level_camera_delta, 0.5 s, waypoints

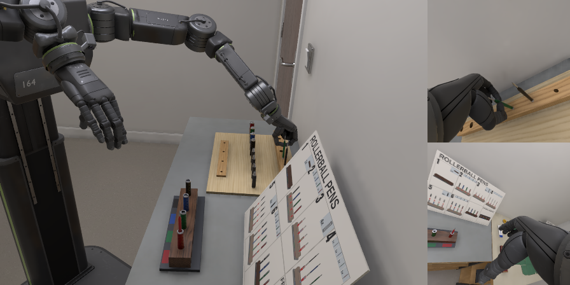R -187 267 543, 0 100 0, 81 0 -58, 81, tips 13 -10 103, 18 89 104, 3 90 105, -11 90 102, -24 88 86. L 242 537 1007, 0 100 0, -98 0 -19, 0, tips 14 -30 90, 16 -45 91, 6 -37 55, -8 -34 50, -18 -33 45. Base. Camera 616, 1 46 89, 100 -2 0

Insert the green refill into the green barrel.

R499500499500500500500 L482456478500500500500t501495497i501505496m500499498r499499498l500499499 B500500499
